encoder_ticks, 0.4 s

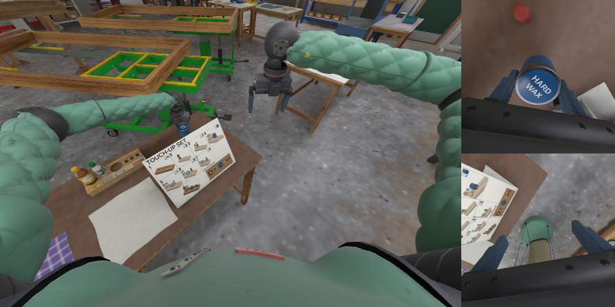R joints 88 50 -80 125 -86 98 -104, 621 -162 1289, 0 0 -100, 0 -100 0, 110. L joints 76 38 -97 78 82 -72 30, 896 262 955, 0 0 -100, -20 -98 0, 66. Torso joints 888. Base. Head -3 52. Camera 143 -5 1639, 61 -3 -79, -5 -100 0
3053,2613,1140,3473,1067,3161,862,110,2918,2486,940,2937,2980,1230,2389,66,888,0,0,2048,2016,2634

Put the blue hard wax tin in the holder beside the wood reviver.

3053,2612,1140,3471,1067,3162,861,110,2915,2596,941,3026,2973,1234,2368,62,887,0,0,2048,2017,2634
